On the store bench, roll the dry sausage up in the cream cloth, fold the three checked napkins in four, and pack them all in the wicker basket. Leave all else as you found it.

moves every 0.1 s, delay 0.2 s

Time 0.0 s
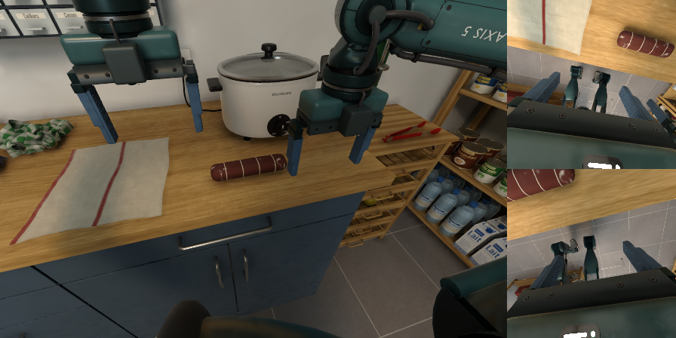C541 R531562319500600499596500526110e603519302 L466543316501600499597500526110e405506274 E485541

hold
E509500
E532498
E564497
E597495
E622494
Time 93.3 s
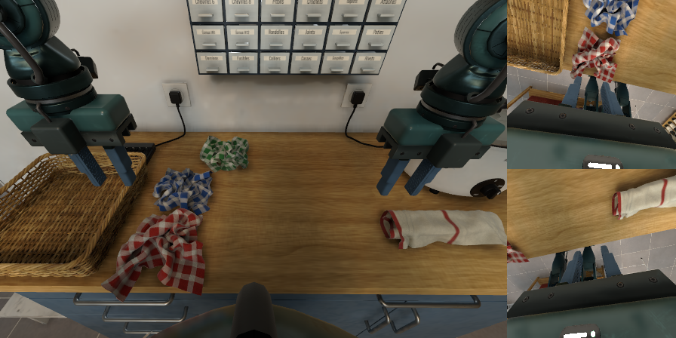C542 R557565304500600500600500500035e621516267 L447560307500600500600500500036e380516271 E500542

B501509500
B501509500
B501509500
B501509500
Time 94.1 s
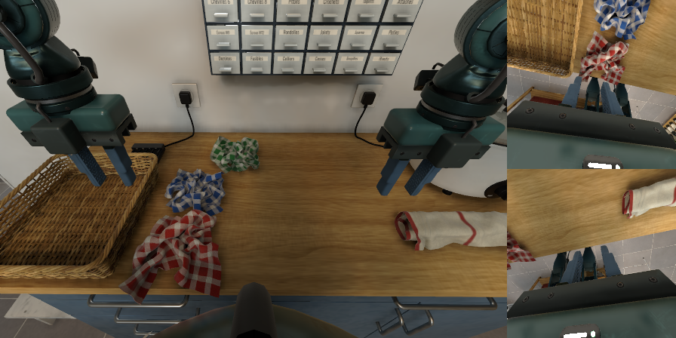C542 R557565304500600500600500500035e621516267 L447560307500600500600500500036e380516271 E500542

B501505500
B500504500
B500503500
B500502500
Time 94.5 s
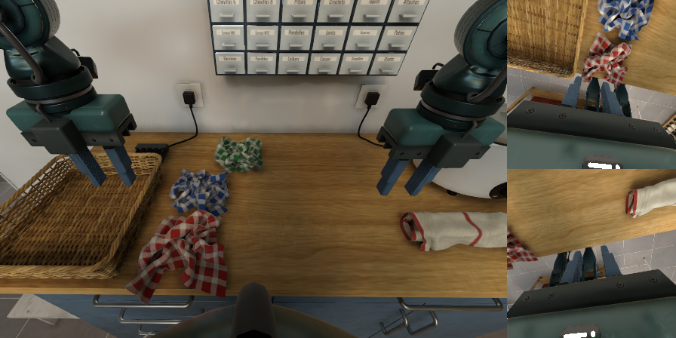C542 R557565304500600500600500500035e622516267 L447560307500600500600500500036e381516271 E500542

L500500500
hold
hold
hold
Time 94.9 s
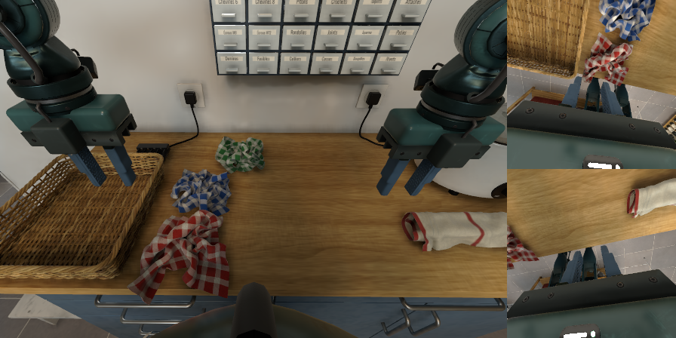C542 R557565304500600500600500500035e622516267 L447560307500600500600500500036e380516271 E500542

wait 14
R484507497
R468515494
R462518494
R463517494e476490526
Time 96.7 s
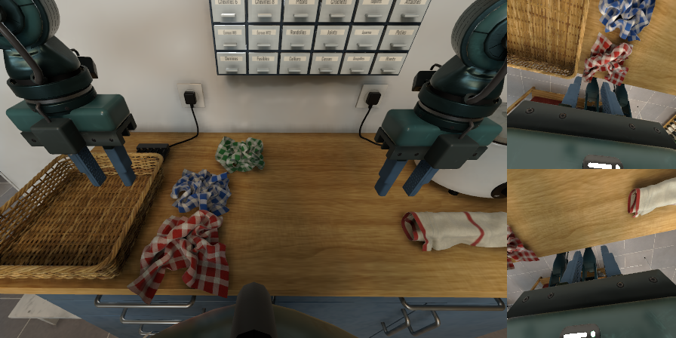C542 R554566304500600500600500500035e620515269 L447560307500600500600500500036e380516271 E500542

R463517494e473490526
R463517493500500501497e471493526
R463517493
R463516493
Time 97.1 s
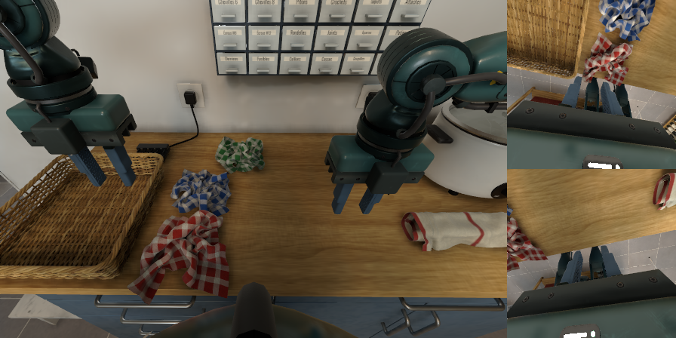C542 R536575301500600500600500500035e606511284 L447560307500600500600500500036e380516271 E500542

R463516493
R462517494
R463517494e460500520
R464517493e460500517
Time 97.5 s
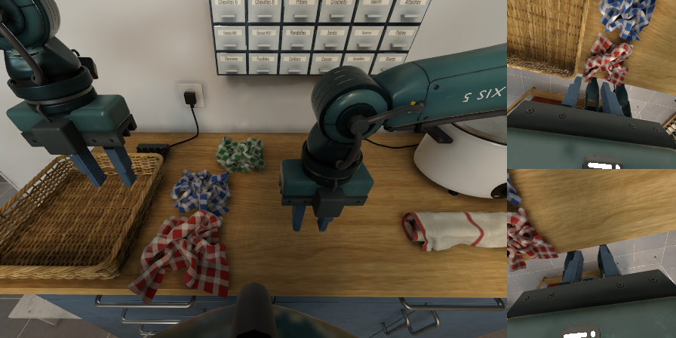C542 R522582298500600500600500500032e595510292 L447560307500600500600500500036e380516271 E500542

R464516493
R464517493
R466517494
R468517494
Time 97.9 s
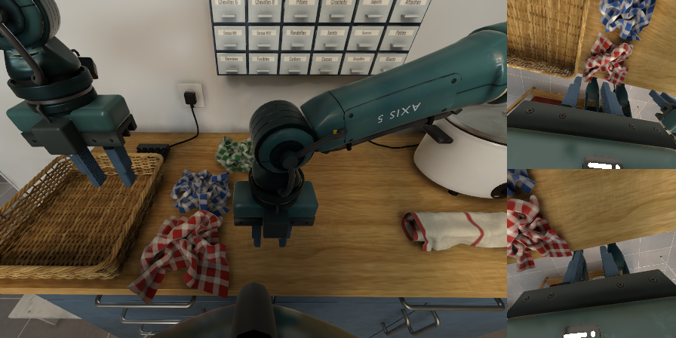C542 R506589295500600500600500500032e577511300 L447560307500600500600500500036e380516271 E500542

R473516494
R478517495
R482517495
R484517496
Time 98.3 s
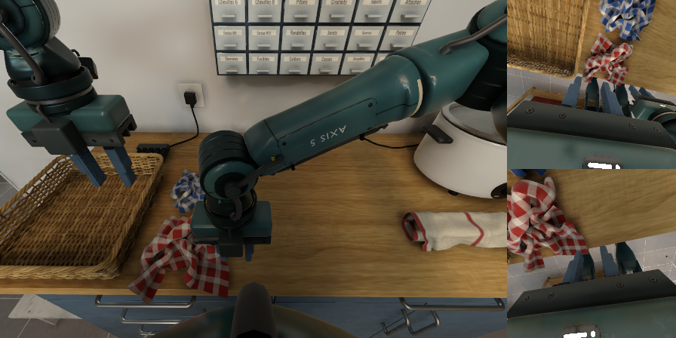C542 R492597292500600500600500500032e561515305 L447560307500600500600500500036e380516271 E500542

R485517496
R486515496e482506500
R491509497
hold
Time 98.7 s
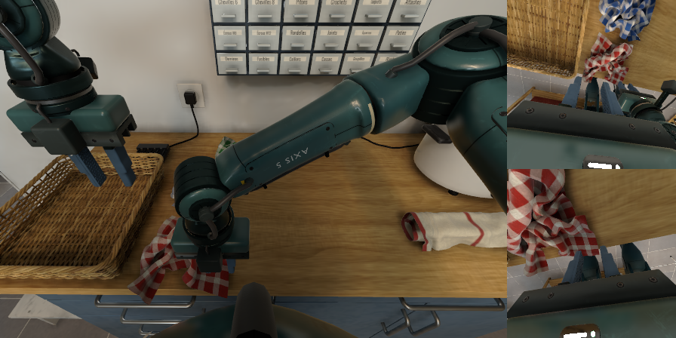C542 R484604290500600500600500500032e552520306 L447560307500600500600500500036e380516271 E500542

R500500500
hold
R500502499500500500496
R501511496
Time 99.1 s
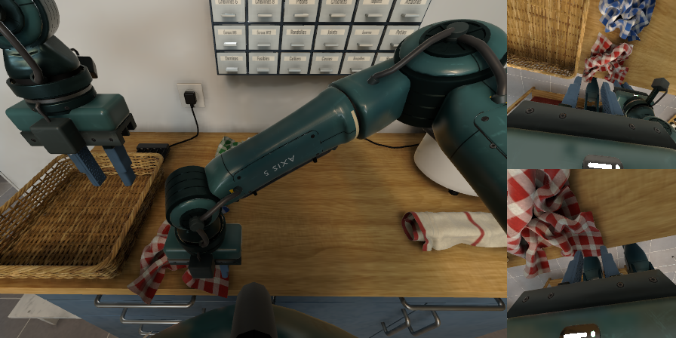C542 R482606290500600500600500500032e548521306 L447560307500600500600500500036e380516271 E500542

R501519492
R501518494
R500512498
R500509500
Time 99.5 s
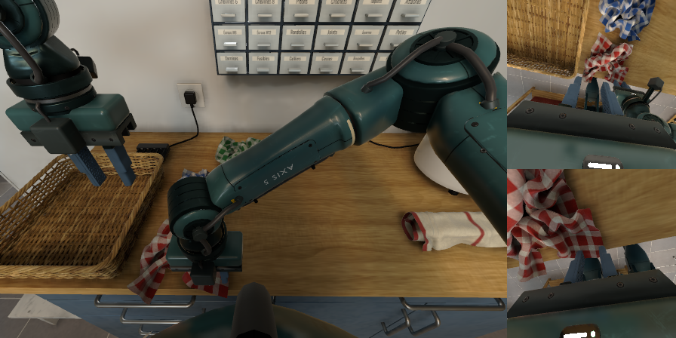C542 R482611288500600500600500500028e547523306 L447560307500600500600500500036e380516271 E500542

R500508501
R500505500
R500502500
hold
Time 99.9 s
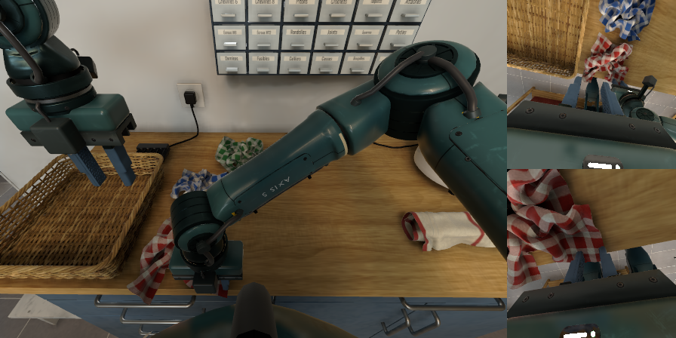C542 R482615287500600500600500500028e546526307 L447560307500600500600500500036e380516271 E500542

hold
R500502500500500500495
hold
hold
hold
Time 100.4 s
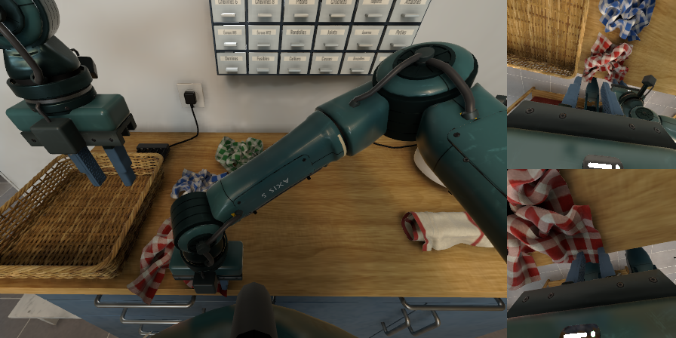C542 R482615287500600500600500500023e546526307 L447560307500600500600500500036e380516271 E500542

R500502500500500500495
hold
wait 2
R500502500499500500495
hold
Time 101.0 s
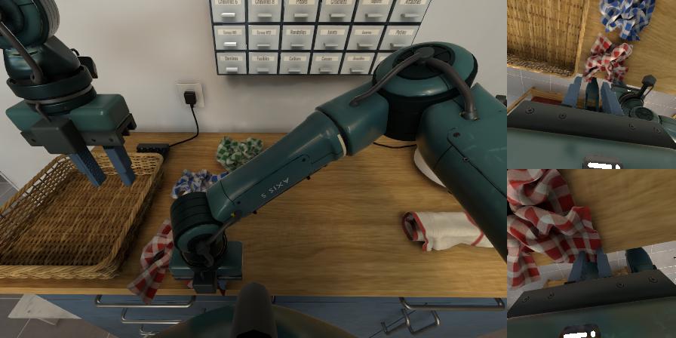C542 R482615287500600500600500500018e546526307 L447560307500600500600500500036e380516271 E500542

hold
hold
R501502500500500500496
hold
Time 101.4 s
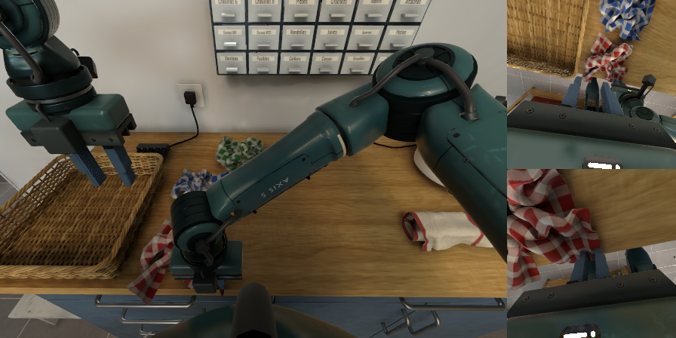C542 R482615287500600500600500500014e546526307 L447560307500600500600500500036e380516271 E500542

hold
hold
R500502500500500500497
hold
R500502500500500500504
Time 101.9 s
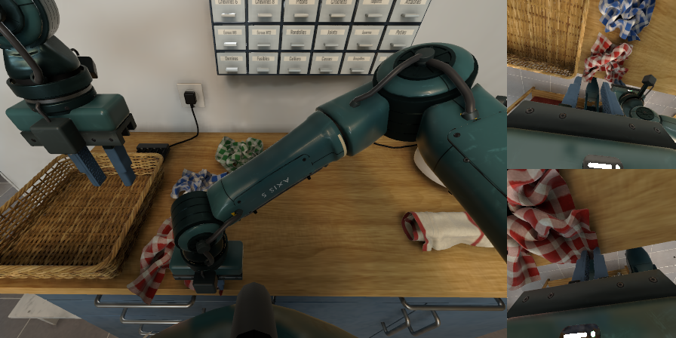C542 R482615287500600500600500500005e546526307 L447560307500600500600500500036e380516271 E500542

hold
R500502500500500500495
hold
hold
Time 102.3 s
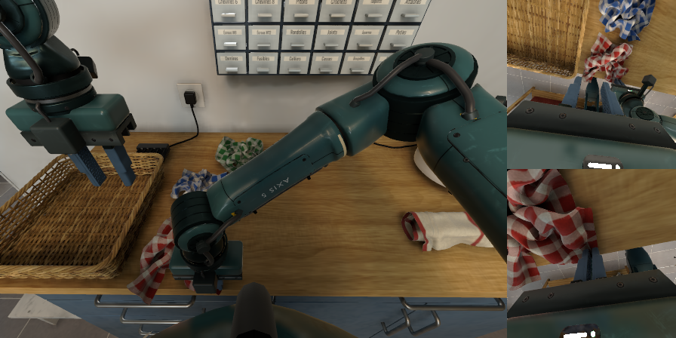C542 R482615287500600500600500500005e546526307 L447560307500600500600500500036e380516271 E500542

hold
hold
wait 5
R503495503
R505488505
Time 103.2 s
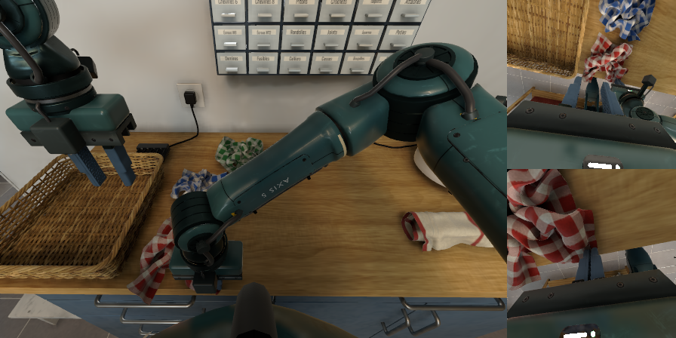C542 R482615287500600500600500500001e546526307 L447560307500600500600500500036e380516271 E500542

R506484506
R506483506
R508484507
R511487508
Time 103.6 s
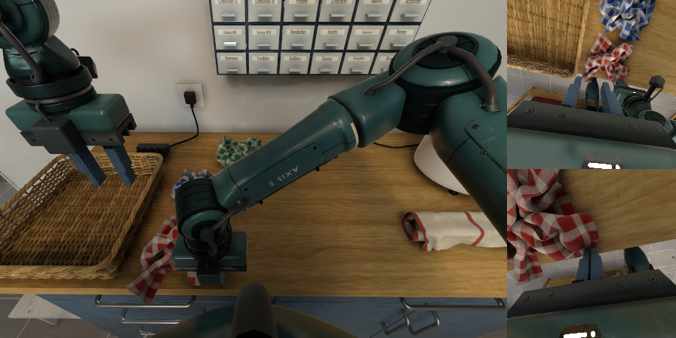C542 R484610289500600500600500500001e549523307 L447560307500600500600500500036e380516271 E500542

R517490511
R522493513
R526496515
R529497515e529494496
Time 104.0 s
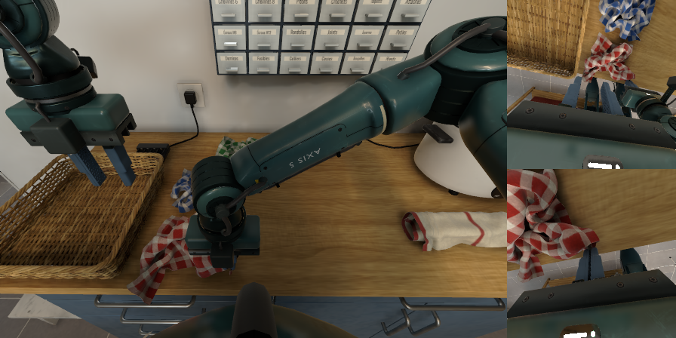C542 R490605294500600500600500500001e557520306 L447560307500600500600500500036e380516271 E500542

R530497516
R530497516
R530498515
R530499514
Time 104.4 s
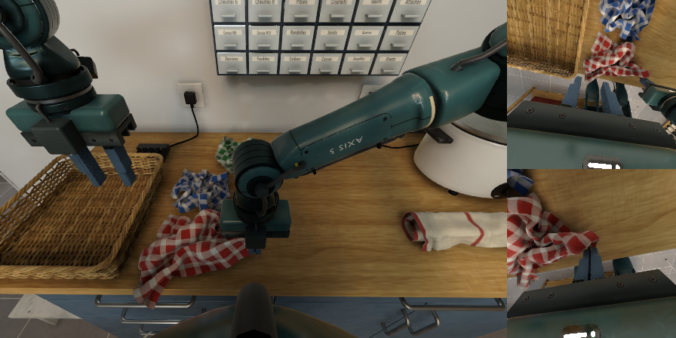C542 R503603300500600500600500500001e570518305 L447560307500600500600500500036e380516271 E500542

R529500511
R528500510
R528501509
R527503507e522499489
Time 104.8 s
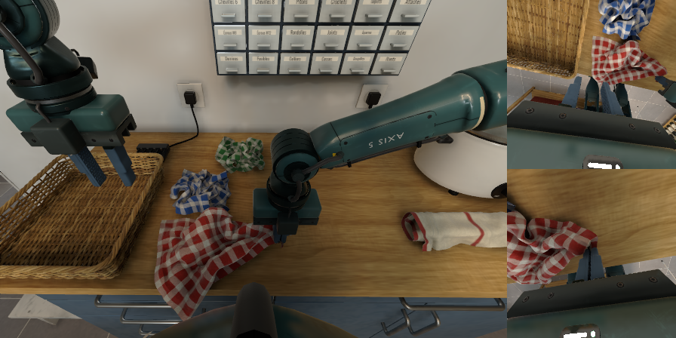C542 R516603306500600499600500500001e583519301 L447560307500600500600500500036e380516271 E500542

R527503507
R528502507
R528502507501500499500
R527502507
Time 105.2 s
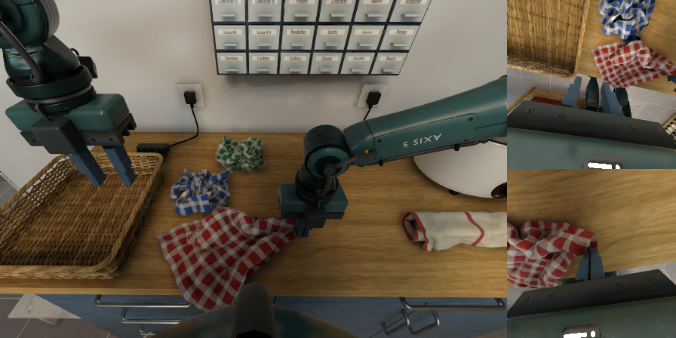C542 R528604309499600499600501500001e594519296 L447560307500600500600500500036e380516271 E500542

R527502507
R526502506
R516502504
hold
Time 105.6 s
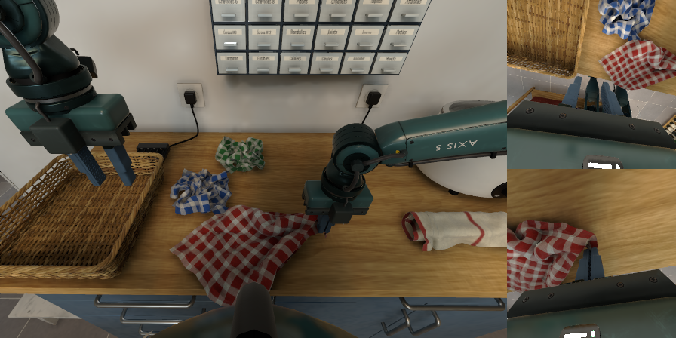C542 R540605312500600500600500500001e604521290 L447560307500600500600500500036e380516271 E500542

hold
hold
hold
R501501510500496500500 L510511497500494500496
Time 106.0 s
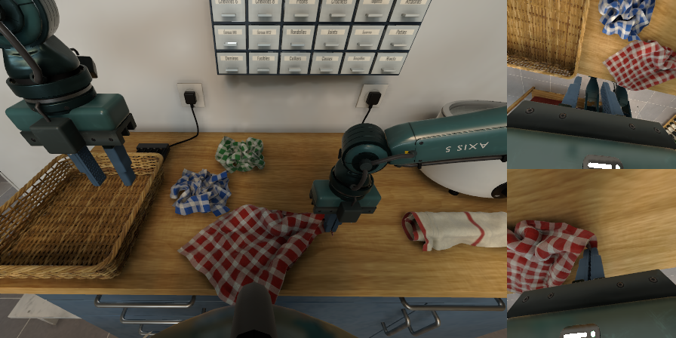C542 R542605312500600500600500500001e607521288 L447560307500600500600500500036e380516271 E500542

R502503519500491500500e494500505 L520522495500487500494
R502504523499489500500 L523527494500485500500
R502503523500488500500 L523526494500485500500
R502503523501488500500 L523525494500485500500
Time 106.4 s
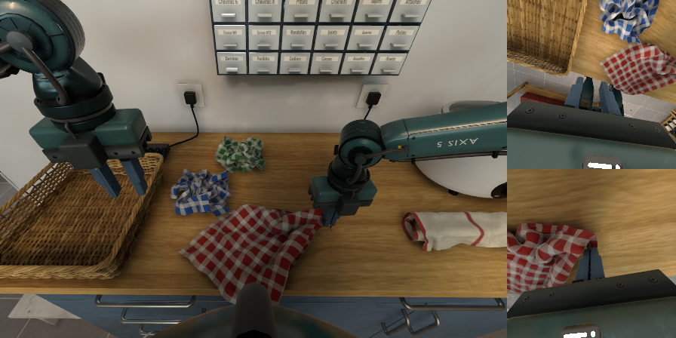C542 R543606318500600500600500509001e606522289 L452566305500600500599500513030e382516274 E500542

R502503523501489500500 L525524495500485500500
R502503523500494500500 L527523496500485499500e521497520
R502503524500498500500 L527521496500485499497
R502502525 L528519496500485500500
